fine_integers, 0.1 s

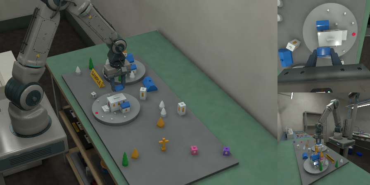R 481 82 937, 0 0 -100, -100 -3 0, 37. Base. Camera -89 -1307 2052, 35 71 -61, 90 -44 0
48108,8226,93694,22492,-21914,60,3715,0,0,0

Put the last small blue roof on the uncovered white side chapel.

47930,9384,91849,22460,-21976,60,2693,4,0,0
